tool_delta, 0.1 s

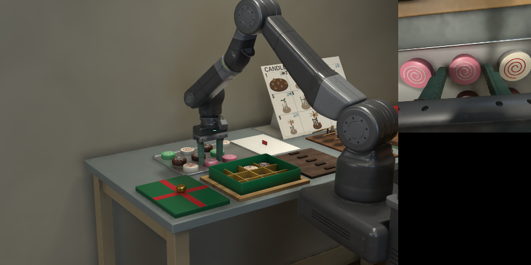R 33 658 1874, 0 100 0, -84 0 -54, 59. Base. Camera 685, 0 29 96, 100 1 0

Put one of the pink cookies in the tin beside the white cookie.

R500500500500500500497 B500500500
